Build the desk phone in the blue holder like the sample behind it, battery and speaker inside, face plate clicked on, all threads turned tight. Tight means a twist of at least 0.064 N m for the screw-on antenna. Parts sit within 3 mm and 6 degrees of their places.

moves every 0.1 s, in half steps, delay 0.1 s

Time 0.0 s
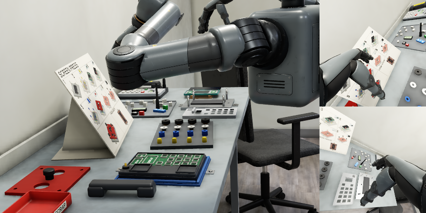C513 R547535698499600500418500558096t517487622i529606624m506607625r482607621e644529703 L475554634500600500582500443096t517513622i529394623m506393625r482393621e479542536

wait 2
R497500497499502501500
R494500494494504503500
R493500490490504507500
R490500487486506509500e504502499
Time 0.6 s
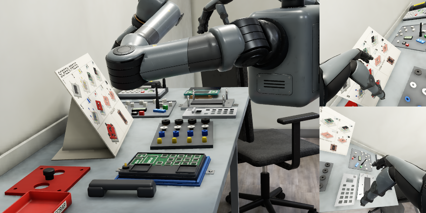C513 R546535697498600497419500559096t517487622i529606624m506607625r482607621e643529703 L475554634500600500582500443096t517513622i529394623m506393625r482393621e479542536

R486500483482510510500e504496499
R483498480477514511500e503498500
R479496476475514514500e499504501
R477496475469516517500e501504499
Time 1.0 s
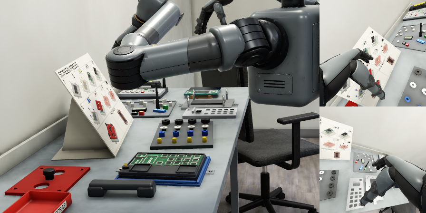C513 R543535693489598483424502565096t517487622i529606624m506607625r482607621e644529703 L475554634500600500582500443096t517513622i529394623m506393625r482393621e479542536

R476492470463520517500e500504500
R474490469458522517500e500504500
R471488469455524517500e500504500
R471484469449528517500e497506500
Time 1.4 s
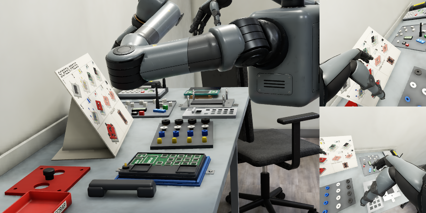C513 R537532686473588460434513574096t517487622i529606623m506607625r482607621e644530703 L475554634500600500582500443096t517513622i529394623m506393625r482393621e479542536

R470480468442530516500e500506500
R470476471438532515500e500506500
R470472473434534513500e500506500
R470466476427536512500e503506500
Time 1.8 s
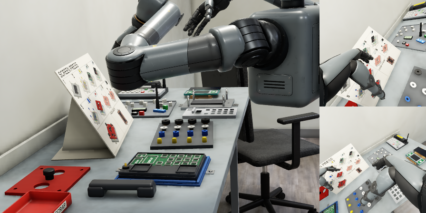C513 R530527678452560436448539576096t517487622i529606623m506607625r482607621e644531703 L475554634500600500582500443096t517513622i529394623m506393625r482393621e479542536

R470466482422538508500e500504500
R472464489418538506500e499506499
R472462495412538504500e500510500
R473462504408540499500e503506500
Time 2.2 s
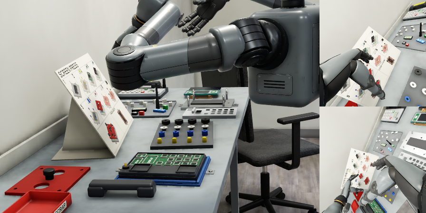C513 R523518674431516430463576554096t517487622i529606623m506607625r482607621e644532703 L475554634500600500582500443096t517513622i529394623m506393625r482393621e479542536

R475466512404540495500e499506499
R478468517400538494500e503510500
R478472523397536491500
R479476530392536487500
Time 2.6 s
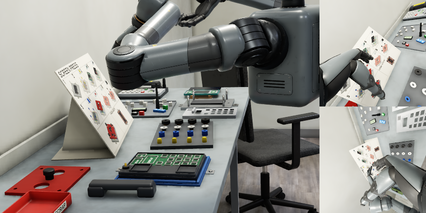C513 R517509678413475457474597497096t517487622i529606623m506607625r482607621e644533703 L475554634500600500582500443096t517513622i529394623m506393625r482393621e479542536

R480482534388534485500
R483486534387530484500
R486492531382526483500
R489496528380524483500
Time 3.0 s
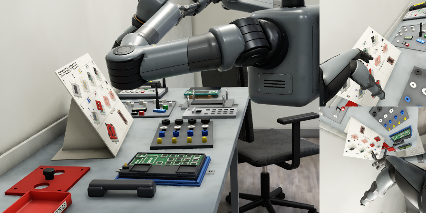C513 R512505687405469504476567430096t517487622i529606623m506607625r482607621e644533703 L475554634500600500582500443096t517513622i529394623m506393625r482393621e479542536

R489500523375520481500
R492500517370516481500
R493500513364516481500
R494498517360516483500
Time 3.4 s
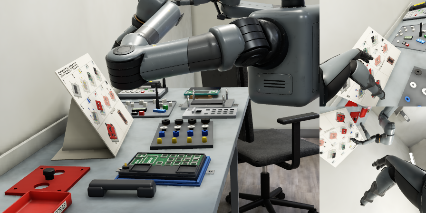C513 R510506693405503532468487406096t517487622i529606623m506607625r482607621e645534703 L475554634500600500582500443096t517513622i529394623m506393625r482393621e479542536

R496496530367520487500
R500498551387526492500
R508502578407536495500e511512497
R516512603422544494500e510518496
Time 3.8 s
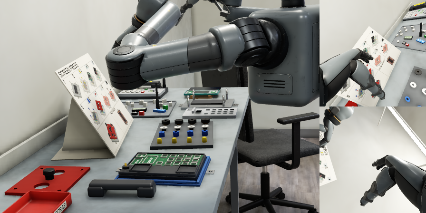C513 R510506701412540526452422459096t517487622i529606623m506607625r482607621e647534702 L475554634500600500582500443096t517513622i529394623m506393625r482393621e479542536

R531528623439552488500e511520494
R548540631455554483500e513518493
R563552627464552476500e514520491
R576560614471546469500e514518491
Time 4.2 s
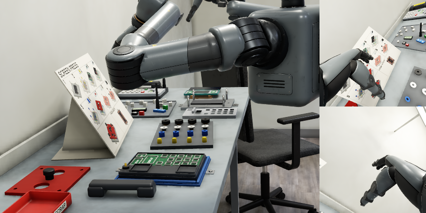C513 R518514728428561534440421515096t517487622i529606623m506607625r482607621e650537701 L475554634500600500582500443096t517513622i529394623m506393625r482393621e479542536

R584566597474538463500e515522490
R590568577476530462500e517518489
R590566554477522463500e518514487
R589566540476516462500e517512489
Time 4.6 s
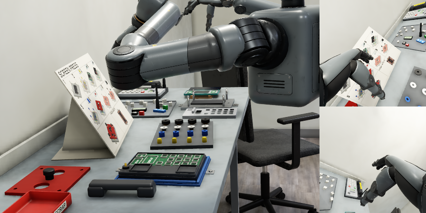C513 R536530746456583533430445546096t517487622i529606623m506607625r482607621e653542698 L475554634500600500582500443096t517513622i529394623m506393625r482393621e479542536

R585558525477510463500e517510489
R579552511477504466500e517506489
R574546502480500469500e513510490
R566538495481498473500e513508490
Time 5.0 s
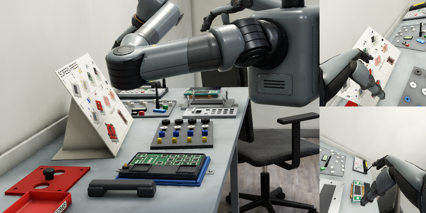C513 R555543750480596518423473558096t517487622i529606623m506607625r482607621e657544696 L475554634500600500582500443096t517513622i529394623m506393625r482393621e479542536

R559532491483496478500
R551526488484494482500
R541520490487494485500
R532514490489494489500
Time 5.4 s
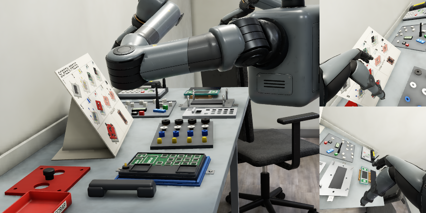C513 R567550747494600506418492557096t517487622i529606623m506607625r482607621e660547693 L475554634500600500582500443096t517513622i529394623m506393625r482393621e479542536

R524510493490496490500
R517506494
R508502497497498497500
R501500499
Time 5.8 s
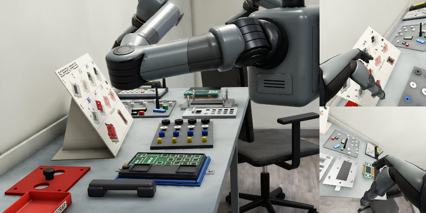C513 R572552745500600500417499555096t517487622i529606623m506607625r482607621e661547692 L475554634500600500582500443096t517513622i529394623m506393625r482393621e479542536

hold
hold
hold
L488500475500494500500
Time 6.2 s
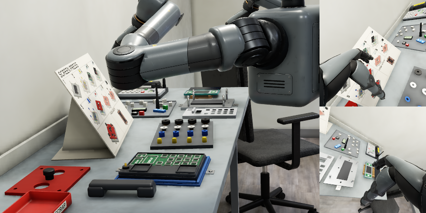C513 R572552745500600500416500555096t517487622i529606623m506607625r482607621e661547693 L475554634500600500582500443096t517513622i529394623m506393625r482393621e479542536

L474500446500486500500
L461498414500478500500
L451498390500474500500
L450500377499470501500
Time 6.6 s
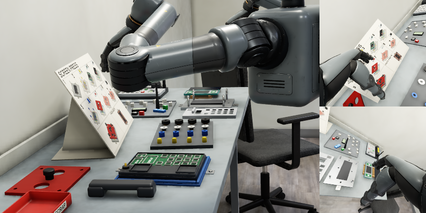C513 R572552746500600500416500555096t517487622i529606623m506607625r482607621e661547693 L469554621500600500588500453096t517513622i529394623m506393625r482393621e481541527

L454500376497470500500e556462386
L461498383499472499500
L467498389499472501500e576438403
L474498401499474501500e567458429
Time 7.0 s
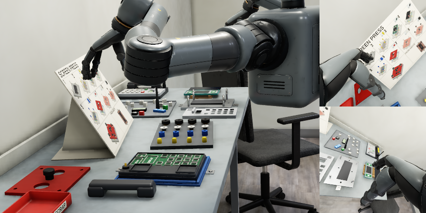C513 R572552745500600500416500554096t517487622i529606623m506607625r482607621e660547693 L459554595500600501596500473096t517513622i529394623m506393625r482393621e493534503

L481500414497478500500e546508453
L481502420497480500500
L478500408499476501500
L478500386500470500500
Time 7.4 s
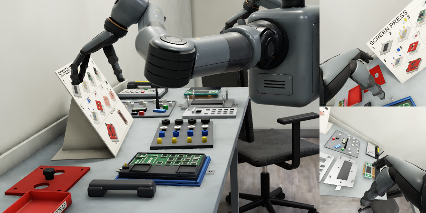C513 R572552746500600500416500555096t517487622i529606623m506607625r482607621e661547693 L455553577500600500599500489096t517513622i529394623m506393625r482393621e504534491

L483500369499468499500e553576468
L489500363497466500500e566542461
L493500364497466500500e575516458
L498500366499466499500e577506458
